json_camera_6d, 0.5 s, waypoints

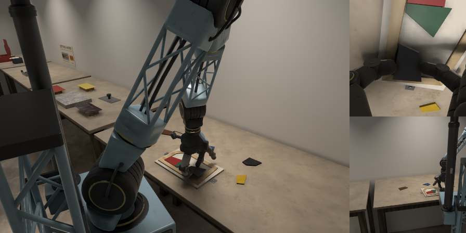R 79 218 1020, 6 90 43, 59 -38 72, 38, tips 0 -32 158, 30 115 165, 0 30 160, -30 115 165. Base. Camera 641, -3 -92 -40
{"arm": {"position": [0.079, 0.218, 1.020], "rotation": [-0.809, -0.210, 0.549, 0.585, -0.377, 0.718], "gripper": 0.038, "thumb": [0.000, -0.032, 0.158], "index": [0.030, 0.115, 0.165], "middle": [0.000, 0.030, 0.160], "ring": [-0.030, 0.115, 0.165]}, "base": [0.000, 0.000, 0.000]}

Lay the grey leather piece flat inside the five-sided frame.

{"arm": {"position": [0.078, 0.227, 1.023], "rotation": [-0.807, -0.220, 0.548, 0.588, -0.374, 0.717], "gripper": 0.035, "thumb": [0.000, -0.030, 0.157], "index": [0.030, 0.120, 0.161], "middle": [0.000, 0.028, 0.159], "ring": [-0.030, 0.115, 0.164]}, "base": [0.000, 0.000, 0.000]}
